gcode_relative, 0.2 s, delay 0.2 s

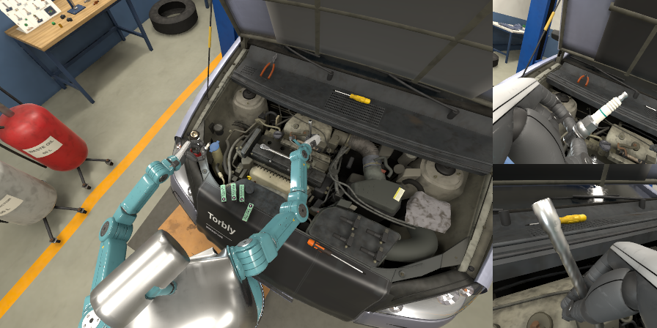R 546 -779 941, 72 -25 -64, -15 -97 21, 0, tips 10 41 125, 17 47 124, 6 45 61. L 535 -234 1168, -20 -86 -46, -96 26 -6, 2, tips 18 -34 106, 19 -57 107, 7 -45 63. Base. Camera -35 -241 2006, 46 -13 -88, -38 -92 -7

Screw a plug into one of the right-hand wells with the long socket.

T1 G91 G1 X-38.8 Y-6.4 Z1.0 A0.2 B-4.9 C-1.3 S0.0
T2 G91 G1 X0.0 Y0.0 Z0.0 A0.0 B0.0 C0.0 S0.0
